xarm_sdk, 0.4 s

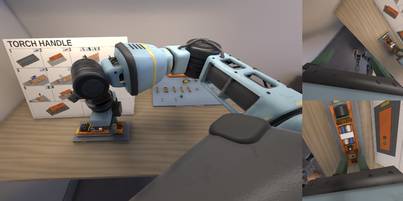R 465 -47 46, 0 0 -100, 85 -53 0, 29. L 469 289 265, 0 0 -100, 0 -100 0, 110. Base. Head -34 48. Camera 219 -44 410, 55 -38 -74, -56 -83 0
right.set_servo_cartesian([464.7, -47.1, 46.3, 179.8, 0.0, 58.0])
right.set_gripper_position(224)
left.set_servo_cartesian([468.9, 288.5, 265.0, 180.0, 0.0, 0.0])
left.set_gripper_position(850)
base.move(0.0, 0.0, 0.0)
head.move(-34.3, 48.1)

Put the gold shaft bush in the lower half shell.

right.set_servo_cartesian([469.6, -87.0, 75.6, 179.7, -0.1, 60.0])
base.move(0.1, 0.0, 0.0)
